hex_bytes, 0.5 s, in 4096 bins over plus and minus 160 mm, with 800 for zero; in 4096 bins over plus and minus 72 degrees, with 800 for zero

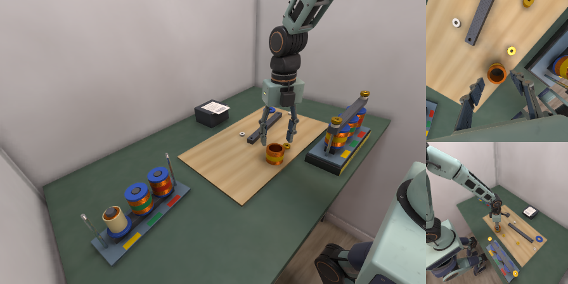R 169 375 537, -1 100 0, 100 1 9, 72. Base. Camera 1276, -5 57 82, 100 9 0

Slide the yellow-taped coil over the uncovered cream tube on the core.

8037FB81C8008008007AE800800800
